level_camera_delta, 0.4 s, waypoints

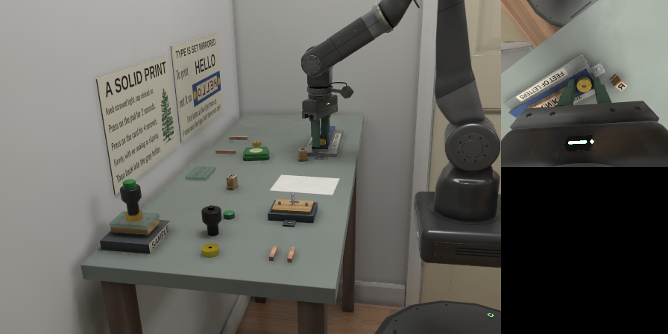R 173 401 1318, 0 100 0, -64 0 -77, 35. Base. Camera 441, -2 33 94, 100 6 0

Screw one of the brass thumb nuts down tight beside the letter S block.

R500499500500485501486 B500500500
